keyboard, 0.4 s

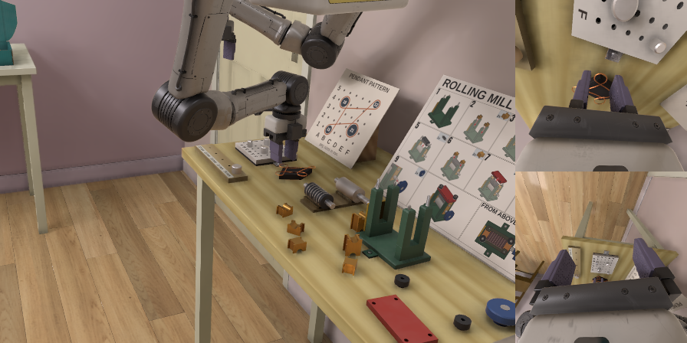R -104 323 1585, 0 100 0, 70 0 72, 94. L 93 498 1279, 0 100 1, 83 0 55, 33. Base. Camera 1342, 2 39 92, 100 -6 0

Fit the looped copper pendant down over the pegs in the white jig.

L> a1 f16
